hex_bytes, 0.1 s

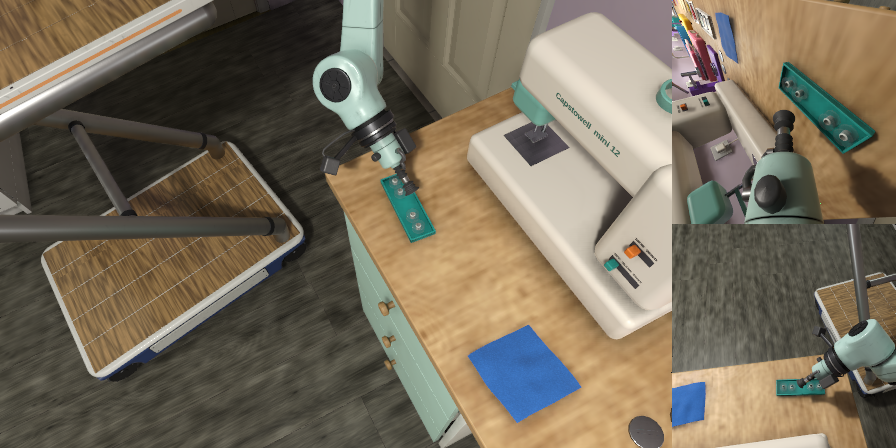R 47 640 415, 47 63 -62, -55 76 35, 40. Camera 688, -10 86 49, 99 11 0

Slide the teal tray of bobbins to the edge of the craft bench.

81C8337FF800800800000
